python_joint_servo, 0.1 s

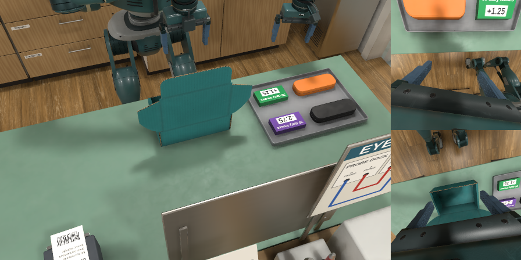R joints 116 10 -90 85 -65 96 -104, 416 21 240, 0 0 -100, 0 100 0, 110. L joints 24 86 -11 112 96 -100 9, 359 423 119, 2 -9 -100, -27 -96 8, 110. Torso joints 347. Base. Camera 1222 -232 926, -58 20 -79, 33 94 0
right.servo_j([2.021, 0.175, -1.573, 1.483, -1.134, 1.682, -1.809])
right.gripper.move(0.110)
left.servo_j([0.416, 1.500, -0.193, 1.951, 1.671, -1.746, 0.152])
left.gripper.move(0.110)
torso.move(0.347)
base.move(0.000, 0.000, 0.000)

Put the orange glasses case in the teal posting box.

left.servo_j([0.619, 1.439, -0.404, 1.852, 1.632, -1.741, -0.090])
